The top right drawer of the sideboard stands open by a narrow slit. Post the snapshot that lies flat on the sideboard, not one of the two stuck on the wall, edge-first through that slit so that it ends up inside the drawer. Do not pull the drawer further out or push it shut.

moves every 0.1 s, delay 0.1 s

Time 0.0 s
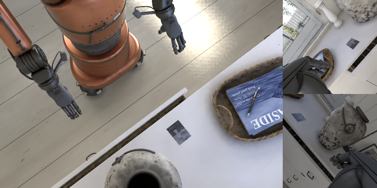C572 R441727316500600500561500421081t513490603i518589604m503590605r489590602e394629382 L526720371499600500439500579080t513510603i518411604m503411605r489410602e508626453

hold
R500503500 L500503500
R500509500e500509500 L500509500e500509500
R500516500e499517501 L500516500e500517501
R499517501e499519502 L500518501e500520502
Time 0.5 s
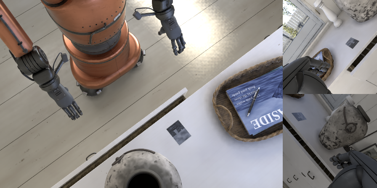C572 R441731316500600500561500421081t513490603i518589604m503590605r489590602e394631382 L526723371499600500439499579080t513510603i518411604m503411605r489410602e508628453

R500512500e500513502 L500512501e500514501
hold
hold
hold
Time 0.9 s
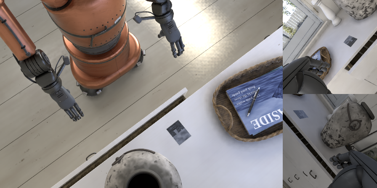C572 R441735316500600500561500421081t513490603i518589604m503590605r489590602e394637382 L526727372499600500439500579080t513510603i518411604m503411605r489410602e508634454

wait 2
L500500500
Ri499500500m500493500r500498500
Ri497500500m500474495r500479500
Ri496500500m501455478r501454487
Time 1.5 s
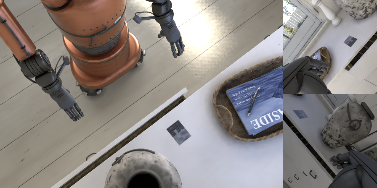C572 R441735316500600500561500421081t513490603i517589604m503586605r489588602e394636382 L527727371499600500439500579080t513510603i518411604m503411605r489410602e508634453

Ri496500500m502456461r502450465
Rm501474463r502466454
Rm500491478r501489468
Rm501498492r501498485
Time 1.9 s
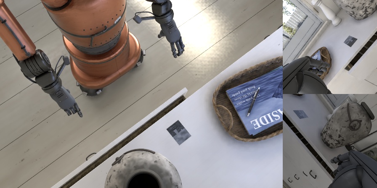C572 R441735316500600500561500421061t513490603i513588604m505537567r491534564e394636382 L527727371499600500439500579080t513510603i518411604m503411605r489410602e508634453

hold
Rr500500498
R504500499499500499500r500500499
R513502495498500497500
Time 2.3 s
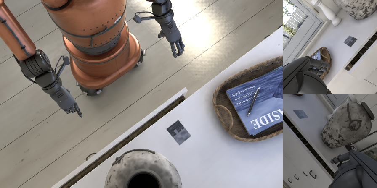C572 R441735316500600500561500421060t513489603i513588604m506536563r492534556e394636382 L526727371499600500439500579080t513510603i518411604m503411605r489410602e508634453

R525505489497500496500
R538507485495500494500
R550509483493500492500 L500500500
R559511483492500490500
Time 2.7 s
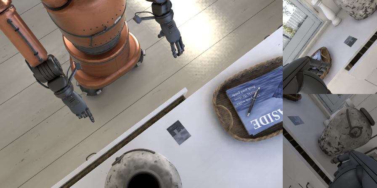C572 R455738311507600494560491421060t513489603i513588604m506536563r492534556e400640377 L526727371499600500439500579080t513510603i518411604m503411605r489410602e508634453

R567512485491501490500e541524480
R571513489489501490500e548526484
R573514495488501491500
R573514501487501491500
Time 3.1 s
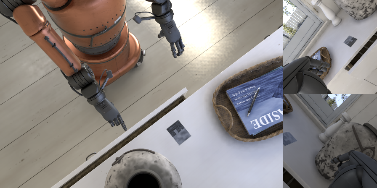C572 R485743304522596480557471423060t513489603i513588604m506536563r492534556e418650369 L526727371499600500439500579080t513510603i518411604m503411605r489410602e508634453

R569513507487501492500
R563512512487501492500
R556511516488500493500e547527513
R546509518489500495500e541523516
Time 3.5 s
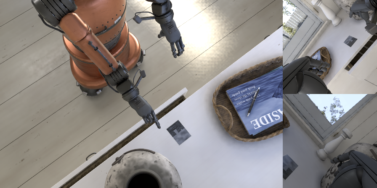C572 R515749307532587462552450430060t513489603i513588604m506536563r492534556e442662370 L526728371499600500439500579080t513510603i518411604m503411605r489410602e508634453

R536506517491500496500e533519515
R525504514493500496500e523514512
R515502509495500497500
R507501504
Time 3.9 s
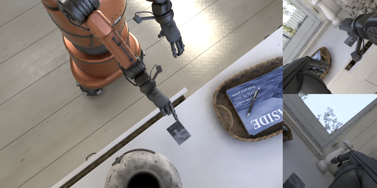C572 R529751314537579452548439437060t513489603i513588604m506536563r492534556e457671376 L527727372499600500439500579080t513510603i518411604m503411605r489410602e508634453

hold
hold
R501504498t500502501i500499501 L504500505
R503509495499500499500t500506502i500494502r500500499 L509500511
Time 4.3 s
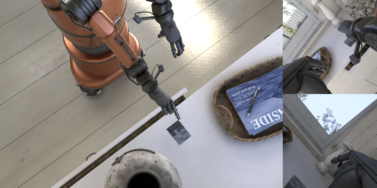C572 R530751314538579451548438438060t513489603i513588604m506536563r492534556e458672377 L527728372499600500439500579080t513510603i518411604m503411605r489410602e508634453

R505514493t500521504i500479504m500500498r500500498 L515500517
R507517491498499499500t500505501i500495500m499500500r499500500 L518499521
R508519490497499498500t500503499i500499499r500500501 L520499523
R507519490498500498500t500504500i500498500m500500499r500500499 L520500522
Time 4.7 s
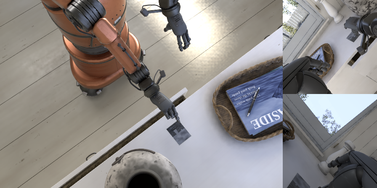C572 R533758310539577449548436440041t513501606i513575607m505536562r491534555e460679375 L534727379499600500439500579080t513510603i518411604m503411605r489410602e509632459

R506516491498500498500t500496499i500506498m500501500r501500500 L516500518
R504511494t500499496i500506497 L511500514
R501505497t500499494m500500501r500500501 L505500508
R500501499
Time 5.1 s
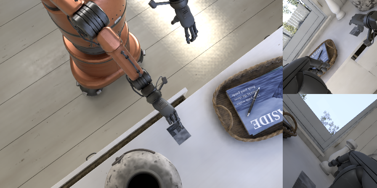C572 R535764307541575448546433441045t513500604i513578607m505537562r492534555e462690374 L540728387499600500439500579080t513510603i518411604m503411605r489410602e511631464

Rt500503498i500497496
Rt501516500i501482499m500500498r500500499
Rt500499499i500499496m501500500r500500501
R499501500t498496499m500500501r500500501
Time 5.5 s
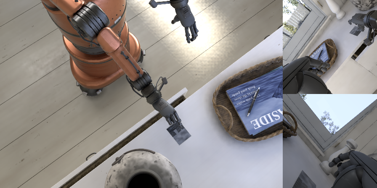C572 R535765307541575448546433441032t513509601i513570604m505537562r492534555e462690374 L540728387499600500439500579080t513510603i518411604m503411605r489410602e511631465

R499504499m500500501
R499505499t499496500
R499505499r500500499
R499505500t500499500
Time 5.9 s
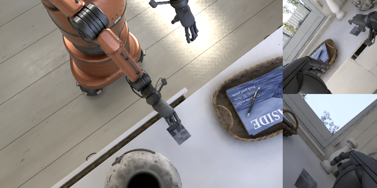C572 R535766307541575448546433441043t512501600i513578600m505536562r492534556e462692374 L540728387499600500439500579080t513510603i518411604m503411605r489410602e511631465

R499505500
R499505500t501500499
R500505500t501500500
R500505500
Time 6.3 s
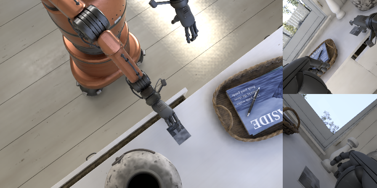C572 R535769306541575448546433441043t512501600i513578600m505537562r492534555e462694373 L540728387499600500439500579080t513510603i518411604m503411605r489410602e511631465

R500505500
R500505500
R499506500
R500499500
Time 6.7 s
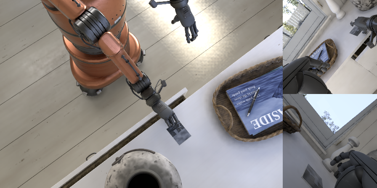C572 R535771306541574448546433441043t513502600i513578600m505537562r492534555e462696374 L540728387499600500439500579080t513510603i518411604m503411605r489410602e511631465

R500499500
hold
hold
hold
hold
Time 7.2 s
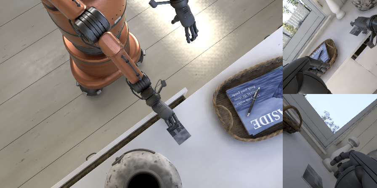C572 R535771306541575448546433441043t513502600i513578600m505537562r492534555e462696373 L540728387499600500439500579080t513510603i518411604m503411605r489410602e511631465

hold
R500500499
R502501497
R503502496t500499499
R503502496
R503501495
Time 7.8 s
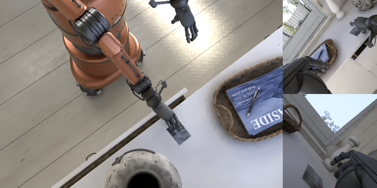C572 R536771305541575448546434441042t513502599i513578600m505537562r492534555e462697373 L540728387499600500439500579080t513510603i518411604m503411605r489410602e511631465

R503501495t500498500
R504500496
R504501496t500498500
R504501495t500498501
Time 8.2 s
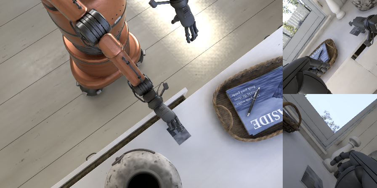C572 R537771303541575448546434441043t512501599i513578600m505537562r492534555e462699373 L540728387499600500439500579080t513510603i518411604m503411605r489410602e511631465

R503501495
R503501495t500498501
R499502500
hold
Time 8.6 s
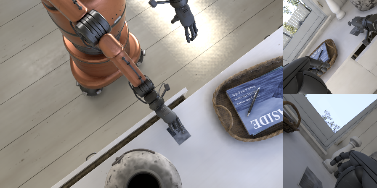C572 R538771302541575448546434441045t513499600i513578600m505537562r492534555e462701374 L540727387499600500439500579080t513510603i518411604m503411605r489410602e511631465

hold
Rt500499500
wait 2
R500504500
R500506500499501499500t499499500
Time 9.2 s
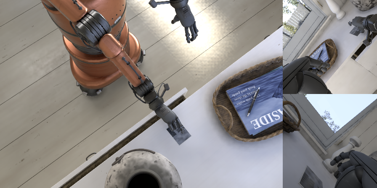C572 R538771302541575448546434441044t513501600i513578600m505537562r492534555e462700373 L540728387499600500439500579080t513510603i518411604m503411605r489410602e511631465

R502506497
R504505494499500500500
R503502494496500498500t500499501
R501497496493500495500
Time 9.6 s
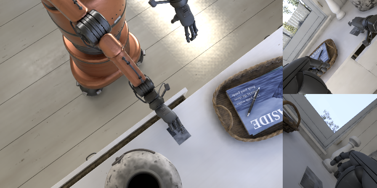C572 R538771302541575447546433441045t512500599i513578600m505537562r492534555e462702374 L540727387499600500439500579080t513510603i518411604m503411605r489410602e511631465

R501491497491500493500t500502501
R502486497491500493500t500504500
R503486495491500493500t499507500
R504488494492500494500t499510500
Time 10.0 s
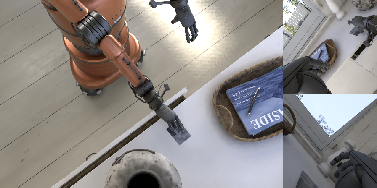C572 R538768302545567441541426447051t513494600i513578600m505537562r492534555e463702374 L540728387499600500439500579080t513510603i518411604m503411605r489410602e511631465

R505493493t499512500
Rt499514499
Rt499515499
hold
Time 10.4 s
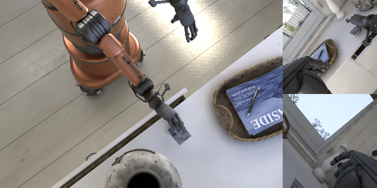C572 R539764302548562438538422451045t512500600i513578600m505537562r492534555e463702374 L540727387499600500439500579080t513510603i518411604m503411605r489410602e511631465

R500500499498500498500t499499500
Rt500494500
R499499502500500500500t501494500
R498501503503500502500
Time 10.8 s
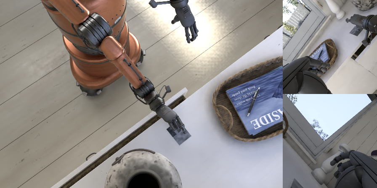C572 R540765300549560437537420453040t511505599i513578600m505537562r492534555e463705374 L540728387499600500439500579080t513510603i518411604m503411605r489410602e511631465

R496502506506500504500
R494503509508500506500
R494503508508500507500
R495503506507500506500
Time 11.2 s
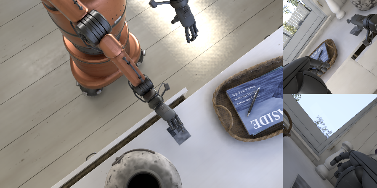C572 R538766303545568442541426446043t512502599i513578600m505537562r492534555e462699374 L540728387499600500439500579080t513510603i518411604m503411605r489410602e511631465

R497505504504500503500
R499508501502500501500
R501510497
R502509496
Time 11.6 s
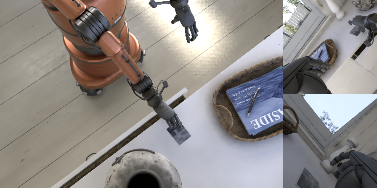C572 R536769304541574447545433442043t512502599i513578600m505537562r492534555e462697374 L540728387499600500439500579080t513510603i518411604m503411605r489410602e511631465

R503507496
R503505496
R504504495t501498501
R505504494
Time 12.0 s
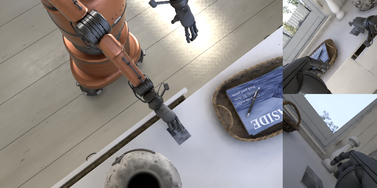C572 R538771303541574447545433441042t512503599i513578600m505537562r492534555e462701374 L540727387499600500439500579080t513510603i518411604m503411605r489410602e511631465

R504503493498500499500t501499501
R503500495495500496500t501500501
R502495497492500494500
R502488498491500493500
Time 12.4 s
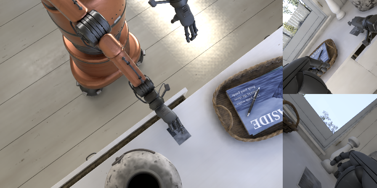C572 R538770302542573445544431443047t512498600i513578600m505537562r492534555e462702374 L540727387499600500439500579080t513510603i518411604m503411605r489410602e511631465

R502486497491500493500t501503500
R501489498493500494500t500501499
R501495498495500496500
R501498498
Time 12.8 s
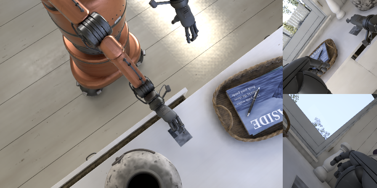C572 R539765300548562438537421451044t513501600i513578600m505537562r492534555e463704374 L540728387499600500439500579080t513510603i518411604m503411605r489410602e511631465

hold
R500499500
hold
R499500501501500501500
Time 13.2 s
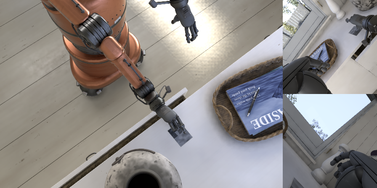C572 R540765300549560436536420453044t513501599i513578600m505537562r492534555e463706374 L540728387499600500439500579080t513510603i518411604m503411605r489410602e511631465

R498501503503499503500
R497502504506499505500
R496504506508499506500
R496504506508499506500
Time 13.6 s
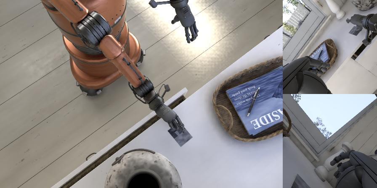C572 R539766301546566441541425448044t513501599i513578600m505537562r492534555e462702374 L540728387499600500439500579080t513510603i518411604m503411605r489410602e511631465

R496503505507499505500
R498504503505500504500
R500508500
R502510497
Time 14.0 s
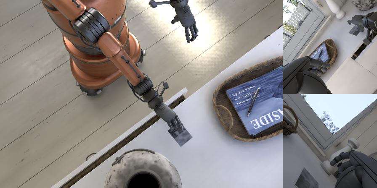C572 R537768303542574447546433442044t513501599i513578600m505537562r492534555e462697373 L540728387499600500439500579080t513510603i518411604m503411605r489410602e511631465

R502509496
R503507496
R503505496
R503505495t500499501
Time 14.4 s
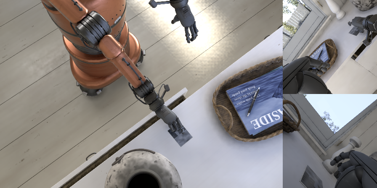C572 R539771301542574447546433442042t513502599i513578600m505537562r492534555e462702373 L540727387499600500439500579080t513510603i518411604m503411605r489410602e511631465

R504504493
R504503494498500499500
R502500495495500496500
R501495497492500494500
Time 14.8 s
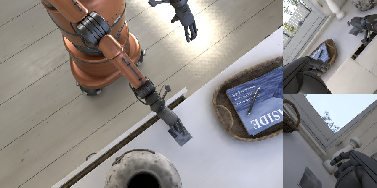C572 R540770301542574447546432443046t512499600i513578600m505537562r492534555e462704374 L539727387499600500439500579080t513510603i518411604m503411605r489410602e511631465

R501488497491500493500
R503485496491500493500t500505500
R504486494492500493500t500508500
R504491493493500494500t500511500
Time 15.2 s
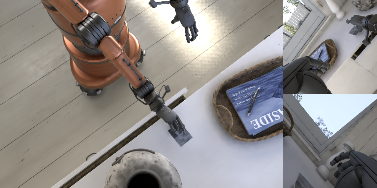C572 R540766300547565440541424450051t512493600i513578600m505537562r492534555e462704374 L540727387499600500439500579080t513510603i518411604m503411605r489410602e511631465

Rt500513499
Rt499511499
Rt500505499
Rt499499500
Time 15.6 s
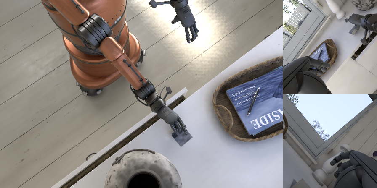C572 R541764299550561438538420453036t513509599i513578600m505537562r492534555e462706374 L540728387499600500439500579080t513510603i518411604m503411605r489410602e511631465

R500501499498500498500t500496500i500498500
R501502498495500496500t500501500i500492500m500500499
R502504498494500496500t501510499i501483499m500500497r500500498
R501506499496500497500t502522496i503472494
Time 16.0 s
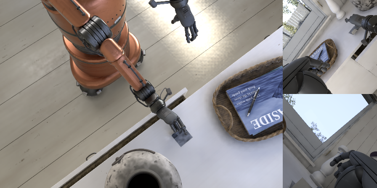C572 R541764298552555435535417457031t513511598i513573600m505537562r492534555e462710374 L540728387499600500439500579080t513510603i518411604m503411605r489410602e511631465

R501506499t502521495i503476493m500500497r500500497
R500504499499500499500t502521492i502479491m500500497
R500504500t499486498i498507497m500500503r500500502
R500504500t498479496i498521498m500499503r500500503
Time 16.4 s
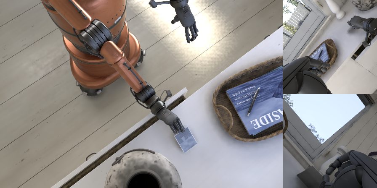C572 R542767298553553434533415459000t515534593i516544592m505537558r492534552e462717375 L540728387499600500439500579080t513510603i518411604m503411605r489410602e511631465

R500505500501500501500t499488497i499513499m500500504
R499505501504500504500t499491497i499510499
R499503501505500504500t500497499
Rt500497500i499504500
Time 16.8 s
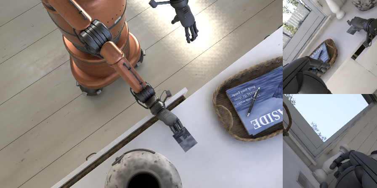C572 R541769298551557435536418456021t513515590i514562592m505536562r492534555e462717375 L540728387499600500439500579080t513510603i518411604m503411605r489410602e511631465

hold
hold
L500500500
Re501498499 L500503500e500503500
R500499500e501497499 L500506500e500507500
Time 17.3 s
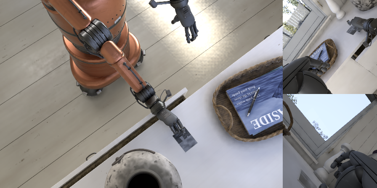C572 R541770298551558436537419455024t513514591i513565592m505536562r492534555e462716375 L540728387499600500439500579080t513510603i518411604m503411605r489410602e511631465

Re501497498 L499509500e500510501
Re501496497 L500512501e500512501
Re501496497 L500515501e500515500
R500498501e501496498 L499517500e500517500
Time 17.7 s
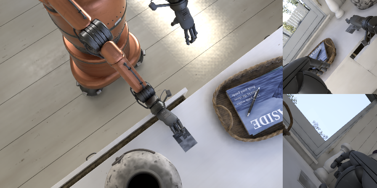C572 R541770298551558436536419455024t513514591i513565592m505536562r492534555e462715374 L540732387499600500439500579080t513510603i518411604m503411605r489410602e511636465

Re500497498 L499518500e500519500
R500499500e500499498 L500519500e500520500
Re499500499 L500519500e500520500
Re499500500 L500520500e500520500
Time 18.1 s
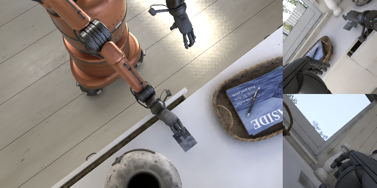C572 R541770298551558436536419455024t513514591i513565592m505536562r492534555e462714374 L540740387499600500439500579080t513510603i518411604m503411605r489410602e511644465

Re499500500 L500519501e500520501
Re498501500 L500518501e500519501
Re498502500 L500516500e500517500
R500500500e499502501 L499514500e500514500
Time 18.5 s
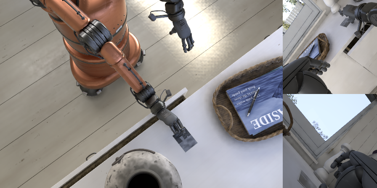C572 R541770298551558436536419455024t513514591i513565592m505536562r492534555e462714373 L540749387499600500439500579080t513510603i518411604m503411605r489410602e511653465

Re499502501 L499511500e500511500
Re499502500 L500508500e500509500
R500500500 L500505500e500506500
hold
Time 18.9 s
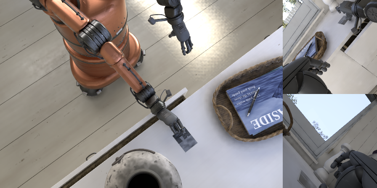C572 R541770298551558436536419455024t513514591i513565592m505536562r492534555e461715374 L540754387499600500439500579080t513510603i518411604m503411605r489410602e511658465

hold
Rt500499500i500501500
R500500501502501501500t499497500i500503500
R501499502503502503500t499495501i499505501
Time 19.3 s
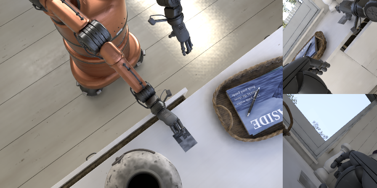C572 R541770298550559436537419454025t513513591i513565592m505536562r492534555e461715374 L540755387499600500439500579080t513510603i518411604m503411605r489410602e511658465

R501497502504502504500t499495501
R500497501505501504500t500496502i500505503
R500497501506500504500t500496503i500504503
R500497502506500504500t500496505i500505506
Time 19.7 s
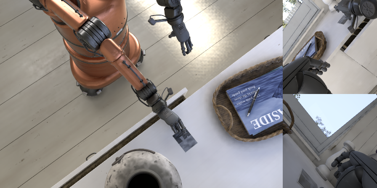C572 R542769298545566440540424448033t512508592i513571594m505536562r492534555e461712375 L540755387499600500439500579080t513510603i518411604m503411605r489410602e511658465

R500497501505500504500t500496505
R500499500505500504500t500496504i500504504
R500500498504500503500t500497503i500502502
R501502498502500502500t500498502
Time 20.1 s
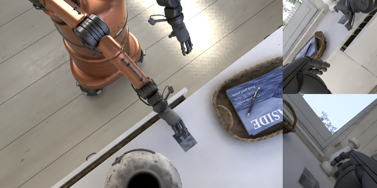C572 R542769299541573445544431442041t512503598i512577600m505536562r492534555e461708375 L540755387499600500439500579080t513510603i518411604m503411605r489410602e511658465

R501507498i500500501
R501509498t500499501
R502507496
R504505496
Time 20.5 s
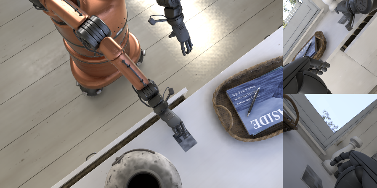C572 R542771298541574446545432442042t512502600i512577601m505536562r492534555e461710375 L540755387499600500439500579080t513510603i518411604m503411605r489410602e511658465

R504504495
R504504494t500497500
R505504493
R505504493t500497501
